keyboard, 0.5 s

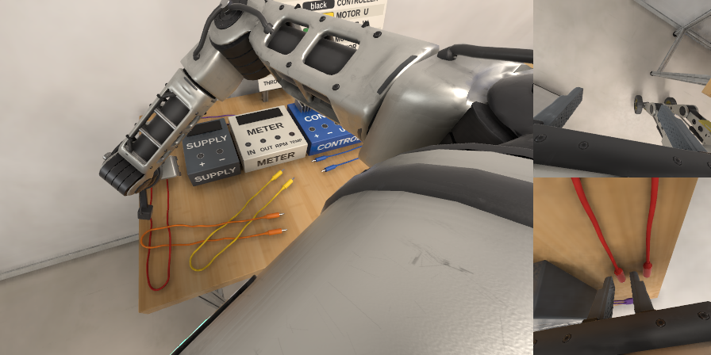R -270 456 349, -17 77 62, -96 0 -27, 24. L -487 262 -177, -11 98 17, 83 0 56, 110. Base. Head -43 54. Camera 478, 0 81 58, 100 0 0

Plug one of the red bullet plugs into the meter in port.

R> f5 x24
